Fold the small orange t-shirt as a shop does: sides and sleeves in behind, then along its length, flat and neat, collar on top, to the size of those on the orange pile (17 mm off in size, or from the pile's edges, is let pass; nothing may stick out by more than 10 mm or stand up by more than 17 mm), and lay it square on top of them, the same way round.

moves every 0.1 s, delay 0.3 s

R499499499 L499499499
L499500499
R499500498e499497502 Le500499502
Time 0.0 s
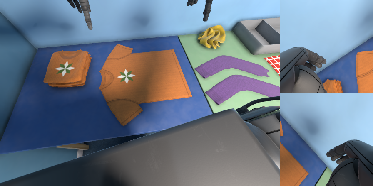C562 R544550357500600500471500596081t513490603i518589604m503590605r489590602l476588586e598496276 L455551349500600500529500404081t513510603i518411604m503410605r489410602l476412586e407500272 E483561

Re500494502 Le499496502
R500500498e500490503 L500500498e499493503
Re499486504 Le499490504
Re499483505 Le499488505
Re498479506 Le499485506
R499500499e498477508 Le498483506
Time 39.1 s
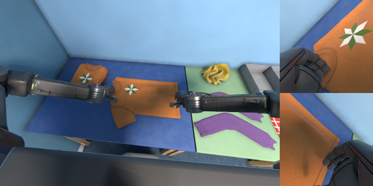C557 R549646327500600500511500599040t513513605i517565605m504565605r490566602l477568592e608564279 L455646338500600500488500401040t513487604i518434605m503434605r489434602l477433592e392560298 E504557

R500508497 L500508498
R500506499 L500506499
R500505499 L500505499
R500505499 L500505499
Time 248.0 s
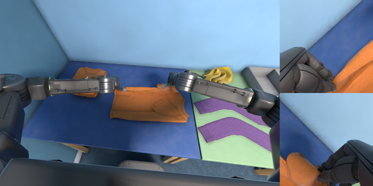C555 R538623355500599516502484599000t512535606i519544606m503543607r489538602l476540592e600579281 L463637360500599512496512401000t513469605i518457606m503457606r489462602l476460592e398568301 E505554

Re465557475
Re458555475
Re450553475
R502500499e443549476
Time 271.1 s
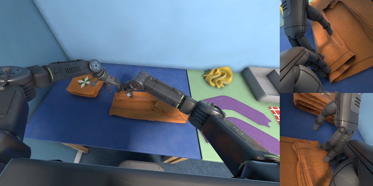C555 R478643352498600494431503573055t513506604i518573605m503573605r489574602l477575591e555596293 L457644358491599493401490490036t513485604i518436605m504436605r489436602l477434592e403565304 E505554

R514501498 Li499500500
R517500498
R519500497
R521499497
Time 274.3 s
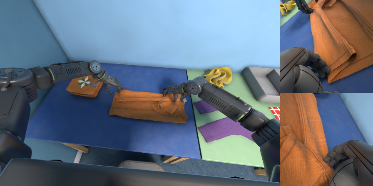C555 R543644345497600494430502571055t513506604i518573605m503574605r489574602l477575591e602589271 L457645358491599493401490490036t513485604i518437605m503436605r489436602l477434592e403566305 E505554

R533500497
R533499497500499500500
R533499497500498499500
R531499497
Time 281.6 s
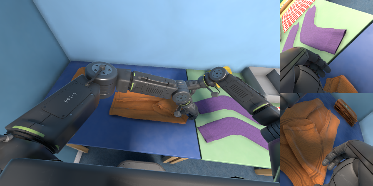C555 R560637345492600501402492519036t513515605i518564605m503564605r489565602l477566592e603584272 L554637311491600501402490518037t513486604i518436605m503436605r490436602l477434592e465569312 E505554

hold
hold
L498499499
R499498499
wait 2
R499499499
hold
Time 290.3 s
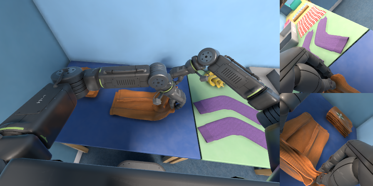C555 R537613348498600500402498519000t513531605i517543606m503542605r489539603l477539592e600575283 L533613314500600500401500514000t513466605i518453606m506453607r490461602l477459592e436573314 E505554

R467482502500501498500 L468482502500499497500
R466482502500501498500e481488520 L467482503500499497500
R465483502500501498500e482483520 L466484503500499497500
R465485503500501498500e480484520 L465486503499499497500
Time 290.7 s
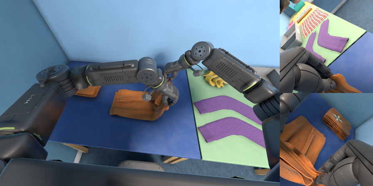C555 R529607349500600500402500520000t513531605i517543606m503542605r489539603l477539592e596573288 L524607315503600500401503513000t513466605i518453606m506453607r490461602l477459592e426571313 E505554

R465488503500501498500e478488519 L464488503499499497500
R465491503500501498500e476492518 L465491502499499497500
R465494502500501498500 L466494503499499497500
R466497502500502499500 L466498502500499497500
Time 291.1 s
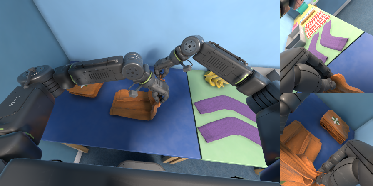C555 R519603350502600499402502521000t513531605i517543606m503542605r489539603l477539592e590568294 L514603316507600499401507512000t513466605i518453606m506453607r490461602l477459592e416570310 E505554

R467501502500502499500 L466502502500499497500
R467505503500502499500 L466506503500499497500
R467508503500502499500 L467509503499499497500
R467512503500503498500 L467512503499499496500
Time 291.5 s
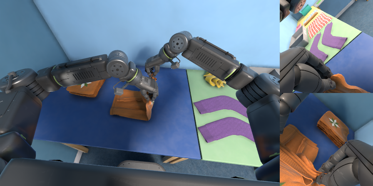C555 R508602351504600499403504522000t513531605i517543606m503542605r489539603l477539592e583567298 L504602317511599499401511511000t513466605i518453606m506453607r490461602l477459592e405569305 E505554

R468514502 L468514502
R469515502500503499500 L469516502500499497500
R470516502500503499500 L470517502500499497500
R472517501 L472517502500498497500
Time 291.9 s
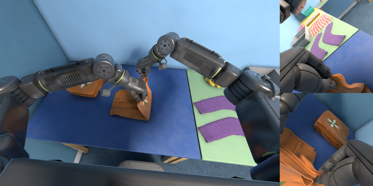C555 R498605352506600498403506525000t513531605i517543606m503542605r489539603l477539592e575568302 L494605319514599498402515510000t513466605i518453606m506453607r490461602l477459592e396571298 E505554

R474517501500502499500 L474517502
R476517501500502499500 L476517502500499497500
R478516501500502499500 L478517501500499497500
R480517501500502499500 L480517501
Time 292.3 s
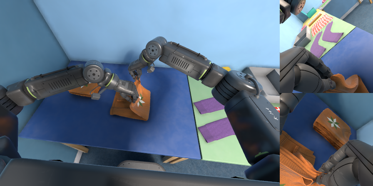C555 R490610353507600498404507527000t513531605i517543606m503542605r489539603l477539592e567570304 L485610320518598499402518508000t513466605i518453606m506453607r490461602l477459592e389572291 E505554

R482517501500502499500 L481517501500499498500
R483517501 L483517501500499498500
R485516501501502499500e482503501 L485517501500499498500e493500490
R486516500e483503501 L487517500500499498500
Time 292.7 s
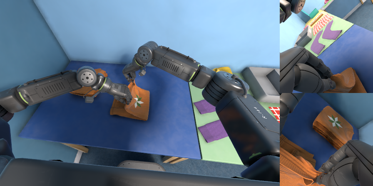C555 R483616354508600497405509529000t513531605i517543606m503542605r489539603l477539592e561572305 L479616320521598499402521507000t513466605i518453606m506453607r490461602l477459592e385573285 E505554

R488516500500502499500 L488517500
R490515500 L489516500500499498500
R492514500 L490514500
R494510499500501500500 L494510499
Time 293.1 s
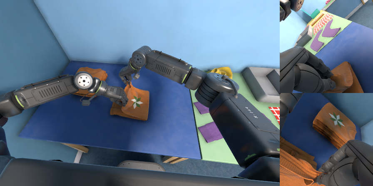C555 R478621355509600497405510531000t513531605i517543606m503542605r489539603l477539592e555573305 L474621321523597499403523506000t513466605i518453606m506453607r490461602l477459592e383573282 E505554

L497505499
hold
hold
hold
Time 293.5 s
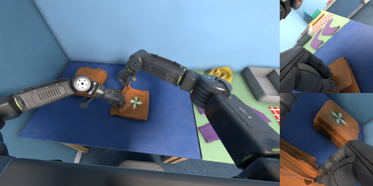C555 R476625355509599496406510532000t513531605i517543606m503542605r489539603l477539592e553575305 L472625321524597499403524506000t513466605i518453606m506453607r490461602l477459592e382574280 E505554

hold
R501499499
R502499499 L502499499
L503499499
hold
R502499499
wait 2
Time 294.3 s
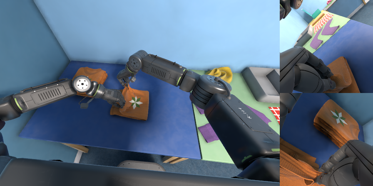C555 R476625355509599497406510532000t513531605i517543606m503542605r489539603l477539592e553575305 L472625321524597499403524506000t513466605i518453606m506453607r490461602l477459592e382574280 E505554

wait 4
R500500499 L500500499500500499500
R499502499500501500500 L498502499
R496505499 L495506499500500498500
R493509499500501499500 L493510500500500498500
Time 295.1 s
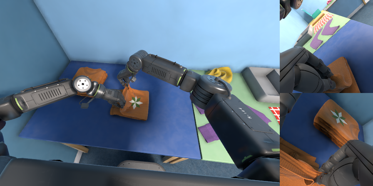C555 R476625355509599497406510532000t513531605i517543606m503542605r489539603l477539592e553575305 L472625321524597499403524506000t513466605i518453606m506453607r490461602l477459592e382574280 E505554

R489514500 L490514500
R487518500500501498500 L488517501500500499500
R486519500e477501499 L486519501500500499500
R488519500e478498501 L487519500
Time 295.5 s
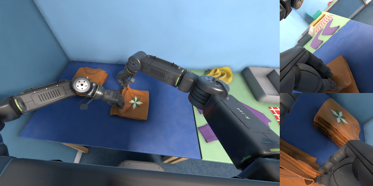C555 R474628355510599496406511533000t513531605i517543606m503542605r489539603l477539592e550576304 L470628321526596499404526506000t513466605i518452606m506453607r490461602l477459592e382575279 E505554

R489518500500501499500 L488519500500500499500
R490518500500501499500 L490518500500500499500
R491517500 L491517500500500499500
R492516500500501499500 L492516500500500499500
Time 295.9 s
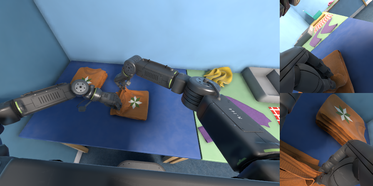C555 R470634356511599496407512533000t513531605i517543606m503542605r489539603l477539592e544576304 L466634322528596498404528506000t513466605i518452606m506453607r490461602l477459592e382577277 E505554

R493514500 L493514500
R495511500500501499500 L494512499
R497507499 L496508499
R499504499
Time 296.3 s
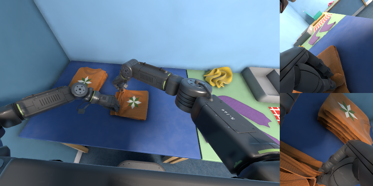C555 R467639356513599495407514534000t513531605i517543606m503542605r489539603l477539592e538577303 L463639322529596498404529506000t513466605i518452606m506453607r490461602l477459592e382579276 E505554

hold
hold
hold
hold
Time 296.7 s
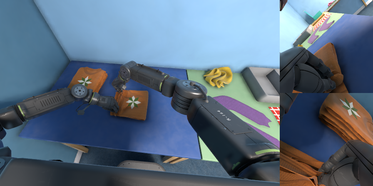C555 R466641356513599495407514535000t513531605i517543606m503542605r489539603l477539592e536578302 L462641322529596498404529506000t513466605i518453606m506453607r490461602l477459592e382579275 E505554

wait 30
R500499499t504536480i498480490m501491495r500502500l500502500 L500500499t505466479i498519491m498513493r500498500l500498500
R499500499t502518492i500498499m500503499r500507500l498510501 L499500500500500501500t502485492i499505496m498502496r500493500l498492501
R497500500t500494499i500515501m499517501r499520501l498520501 L498500500500500502500t500510499i499490499m499488498r499479501l499479501
R497500500t499484500i500516500m498520501r500523500l500523500 L497500500t500519500i499484500m501483499r499478500l500478500
R497499500t499479500i499519498m499517499l502516499 L497500499500500503500t500523500i500484500m500485499r500484500l502485499
R498499500t499485500i500511498m500508499 L497500499t500515500i500491500m500492499r501492499l502493498
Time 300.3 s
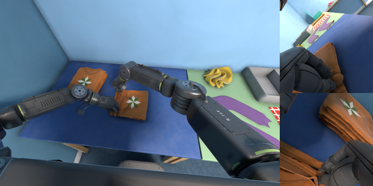C555 R466641356513599495407514535001t514532604i518546606m504546605r489543602l475545592e535578302 L462641322529596498404529506001t513465604i518451605m503451606r490457602l475454593e382579275 E505554

R497499500t500494500i500505499m500502499l501503499 L497500499501500503500t500505500i500498500m500498500l501497499
R497500500500500501500 L497500499
R497500500 L497500499500500503500
R498500499t500501500 L497500499500500503500m500501500
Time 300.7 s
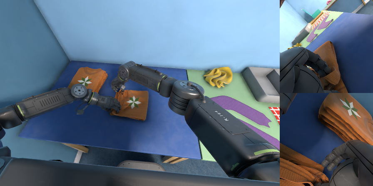C555 R465641357513599495407514535037t513515604i518564605m503564605r489563602l477565592e533578302 L460641323526596498404526506038t513486604i518436605m504436605r489437602l477435592e382579275 E505554

R498500500 L497500499500500503500
R497499499 L497500499
R496499499501502501500 L495499499500500502500
R494498499501503502500 L492499500500500502500
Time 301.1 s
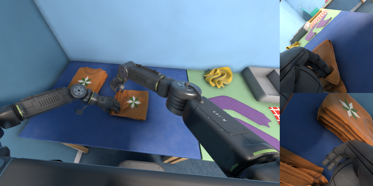C555 R464642357512599495407514535037t513514604i518564605m503564605r489564602l477566591e531578301 L459642323523597498403524506037t513485604i518436605m504436605r490436602l477434592e381578275 E505554

R492498499502505502500 L490498501
R491497499501506503500 L488499501500500502500
R489497499502507503500 L486499501
R488497499502507504500 L484499501
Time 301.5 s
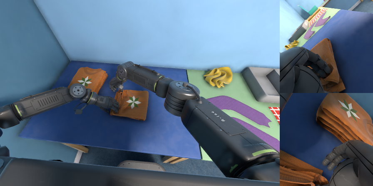C555 R462642357511599495408512536037t513515604i518564605m503564605r489564602l477566591e529578301 L457642323522598498403522506037t513485604i518436605m504436605r490436602l477434592e381577275 E505554

R487498499502508504500 L483500502501500501500
R486498499502509504500 L482501502
R486499499502510504500 L481502502
R485499500503511505500 L479501502
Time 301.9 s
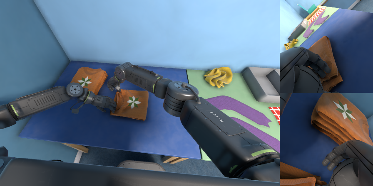C555 R458641358508600496410509543037t513515604i518564605m503564605r489564602l477566591e528578301 L453642323520598498402520506037t513485604i518436605m504436605r490436602l477434592e379576273 E505554

R485499500503512505500 L479500502e496494497
R485497500503511504500 L478498502e496493497
R488493499 L480495501e496493497
R491487499502503502500 L483492500500499500500e495491496
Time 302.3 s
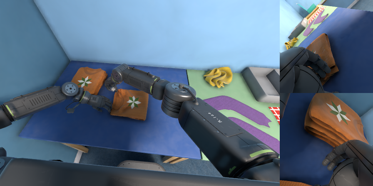C555 R454641358503600498415504553037t513515604i518564605m503564605r489564602l477566591e526578300 L447642324520598499402520506037t513485604i518436605m504436605r490436602l477434592e378575272 E505554

R495481499501499501500 L487486499500497500500
R498477499501497501500 L490481498500496500500
R501477498500496500500 L493478497500495500500
R503478498500495500500e507488506 L496477496500495500500
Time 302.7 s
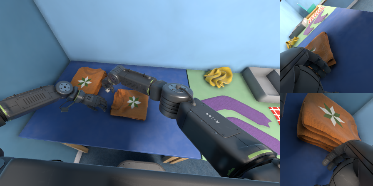C555 R450639358500600500419500559037t513515604i518564605m503564605r489564602l477566591e525577300 L441641325520598499402520506037t513485604i518436605m504436605r490436602l477434592e377572270 E505554

R505480498500494500500 L499479495500494500500
R508482498500494499500 L501480495500494500500
R510484497499493499500 L502482494500494500500
R511485497499493499500 L503482493499494500500
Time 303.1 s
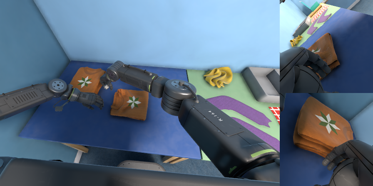C555 R449632359500600500417500556037t513515604i518564605m503564605r489564602l477566591e528574302 L438635325520598500402520501037t513485604i518436605m504436605r490436602l477434592e374567267 E505554

R512487497499493499500 L504484493500494500500
R513489497499493499500 L505485493500494500500
R512490497499493499500 L505487493500494500500
R512492498499494499500 L506489494500495500500
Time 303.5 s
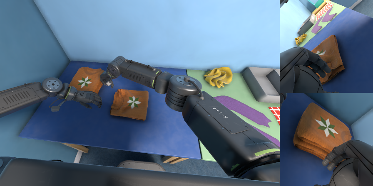C555 R452628358501600499413501549037t513515604i518564605m503564605r489564602l477566591e531572304 L438629323520598501402520494037t513485604i518436605m504436605r490436602l477434592e372563264 E505554

R508494498500495499500 L504492495
hold
hold
R502499499
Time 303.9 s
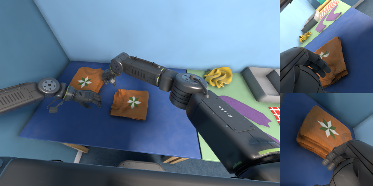C555 R455625358502600499410503543037t513515604i518564605m503564605r489564602l477566591e534572304 L440626321519598503403520488037t513485604i518436605m504436605r490436602l477434592e371560262 E505554

L501499499
hold
hold
R501495498e498495500 L501495499e500497501
R501487498e498488500 L501488499e500490501
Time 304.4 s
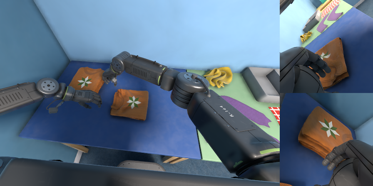C555 R456625358503600499409503541037t513515604i518564605m503564605r489564602l477566591e535571305 L440625321520598503403520487037t513485604i518436605m504436605r490436602l477434592e371560262 E505554

R501478498e499479500 L501478499e500481501
R501469498e499473500 L501469499e500474500
R501465498e499469500 L501465499e500470500
R501464499e498468500 L501465499e500469500
R501466499e498468500 L501466499e500469501
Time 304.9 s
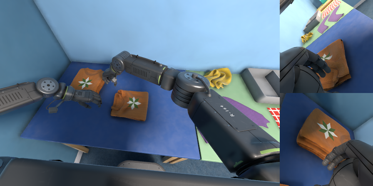C555 R456624358503600499409503542037t513515604i518564605m503564605r489564602l477566591e535571305 L440624321520598503403520487037t513485604i518436605m504436605r490436602l477434592e371560262 E505554

R501469499e498470500 L501469499e500471501
R501471498e498472500 L501471499e500473501
R501472498e498473499 L501472499e500474501
R501471498e498472499 L501472499e501473501
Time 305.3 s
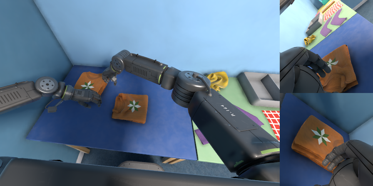C555 R456623358503600499409503542037t513515604i518564605m503564605r489564602l477566591e535570305 L440623321520598503403520487037t513485604i518436605m504436605r490436602l477434592e371559261 E505554

R501474499e496473498 L501475499e501473502
R501481499e496478498 L501481499e501479502
hold
hold
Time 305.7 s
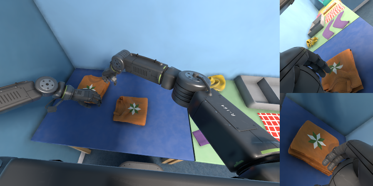C555 R456623358503600499409503542037t513515604i518564605m503564605r489564602l477566591e535570305 L440623321520598503403520487037t513485604i518436605m504436605r490436602l477434592e371559261 E505554

hold
hold
hold
R506499498 L506500498500497500500
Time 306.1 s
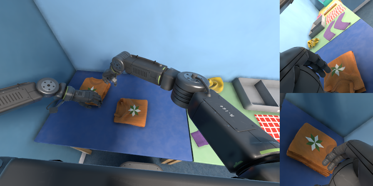C555 R456625358503600499409503541037t513515604i518564605m503564605r489564602l477566591e535571305 L440625321520598503403520487037t513485604i518436605m504436605r490436602l477434592e371560262 E505554

R510500497 L511501498500495501500
R514501497 L516503498500492501500
R516502496499499500500 L519503498500491502500
R519502497 L521504497500490501500
R520502496499499499500 L522504497500489501500
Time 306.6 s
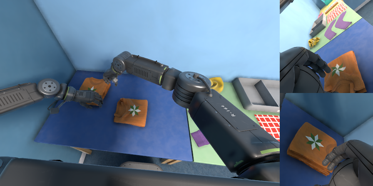C555 R458625358503600499409503542037t513515604i518564605m503564605r489564602l477566591e538571305 L442625321519598503403519483037t513485604i518436605m504436605r490436602l477434592e371560262 E505554

R521503496 L524505497500487501500
R522503496500499499500 L525505497499486502500
R523504496500499499500 L527505497499485502500
R524504497 L528505497499485502500
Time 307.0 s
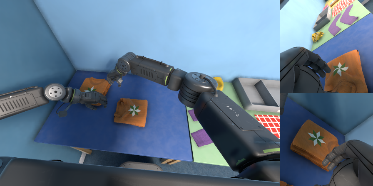C555 R463626357504600498409504541037t513515604i518564605m503564605r489564602l477566591e543572305 L448627320517598505406518472037t513485604i518436605m504436605r490436602l477434592e371562263 E505554

R525505496499499499500 L529505497500484502500
R526505496499498499500 L530506496500483501500
R527506496 L530507497500482501500
R527506496 L530507497499481501500
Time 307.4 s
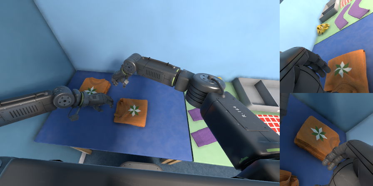C555 R470627356504600498408505540037t513515604i518564605m503564605r489564602l477566591e550574305 L456629320513599506411515458037t513485604i518436605m504436605r490436602l477434592e373566266 E505554

R528507496500499499500e521501498 L531507498499480502500
R528507496500499499500 L531507498499479502500
R529507495499499498500 L532508498499478502500
R529507495 L531508498499478502500
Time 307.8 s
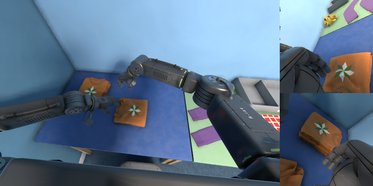C555 R478630355505600498408506538037t513515604i518564605m503564605r489564602l477566591e557575304 L465632319510599507420513442037t513485604i518436605m504436605r490436602l477434592e377574269 E505554

R529508495499499499500 L532509498499477502500
R530509496500498499500 L531510498499476502500e537544512
R530509496500498499500 L532510498499476501500
R530509495 L531510497499476501500
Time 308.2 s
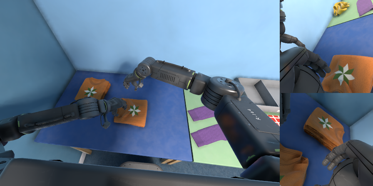C555 R486632354507600497408507538037t513515604i518564605m503564605r489564602l477566591e563576303 L474635319507600507435510425037t513485604i518436605m504436605r490436602l477434592e385587273 E505554

R527509495499499499500 L528509497499478501500
R524508495499499499500 L529507496498481500500e537517524
R520507495 L527506495498484500500e530478557
R517506495 L533504492497487498500e535439590
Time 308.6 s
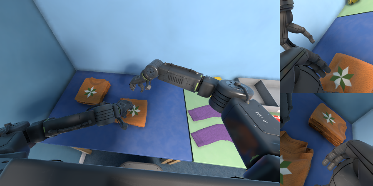C555 R495635353508600497407508536037t513515604i518564605m503564605r489564602l477566591e570577300 L483638318504600507456508411037t513485604i518436605m504436605r490436602l477434592e397600275 E505554

R516506496500499499500 L523505494498488499500e546402606
R514506497 L506507501499487502500e554392594
R514505496 L495507506499486505500e555405569
R514505496500500499500 L495507507499485505500e558426546
